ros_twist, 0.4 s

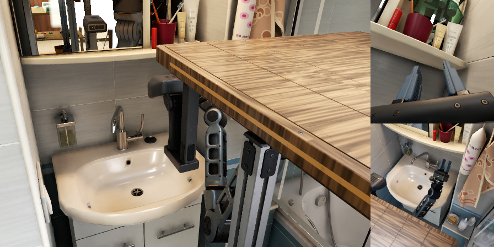R 844 -41 1203, 82 3 58, -27 -87 42, 42. Camera -194 511 1564, 79 -41 -45, -44 -90 4

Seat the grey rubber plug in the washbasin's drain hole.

twist: {linear: {x: 0.136, y: 0.045, z: -0.158}, angular: {x: 0.05, y: 0.93, z: 0.28}}
gripper: {position: 0.038}
